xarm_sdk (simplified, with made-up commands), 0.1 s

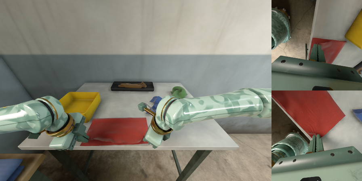R 452 -51 869, 24 24 -94, 87 -48 10, 2. L 442 213 869, 24 -14 -96, 97 0 24, 2. Base. Head 0 32. Camera 226 0 1242, 85 0 -52, 0 -100 0
right.set_servo_cartesian([451.7, -50.5, 868.5, 174.1, -19.1, 63.2])
right.set_gripper_position(12)
left.set_servo_cartesian([442.0, 212.8, 868.8, 166.1, 7.6, 88.3])
left.set_gripper_position(15)
base.move(0.0, 0.0, 0.0)
head.move(0.0, 31.6)

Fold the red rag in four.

right.set_servo_cartesian([451.5, -49.9, 868.4, 174.2, -19.1, 63.1])
right.set_gripper_position(11)
left.set_servo_cartesian([440.1, 214.9, 867.8, 166.2, 7.6, 88.3])
left.set_gripper_position(34)
base.move(-0.1, 0.0, 0.0)
head.move(-0.1, 31.6)
